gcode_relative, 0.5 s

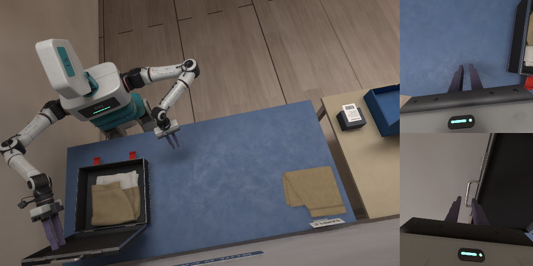R 767 -246 540, 94 -5 -34, -33 8 -94, 32. L 431 295 206, 37 2 -93, 4 -100 0, 18. Base. Camera 969 407 1556, -38 3 -92, 36 93 -12

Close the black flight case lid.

T1 G91 G1 X24.0 Y-0.2 Z-11.2
